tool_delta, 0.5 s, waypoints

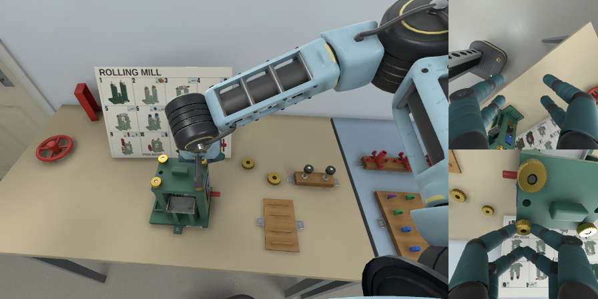R -52 431 333, -2 90 44, -100 0 -5, 16, tips 19 -15 129, 19 17 130, -19 5 127, -19 -5 126. L -460 358 85, 1 100 0, -72 1 70, 56, tips 19 36 131, 19 -36 131, -19 -36 131, -19 36 131. Base. Camera 1486, 0 78 62, 100 0 0

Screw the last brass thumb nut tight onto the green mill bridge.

R500500499500500500485t499531481i500453462m500464468r500534469 L500500500500500500501t500500500i500500500m500500500r500501500
